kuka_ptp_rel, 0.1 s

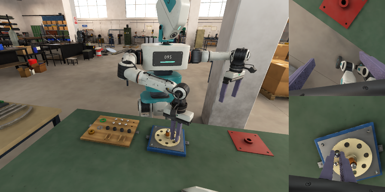R joints 88 10 -98 65 92 -81 98, 546 -46 47, 0 0 -100, -69 -73 0, 15. L joints 99 76 -88 122 -82 99 -109, 361 340 167, 0 1 -100, 43 -91 -1, 128. Torso joints 371. Base. Camera 1061 -262 539, -90 10 -43, 11 99 1

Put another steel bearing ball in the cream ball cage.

R: GRIP(12.8)
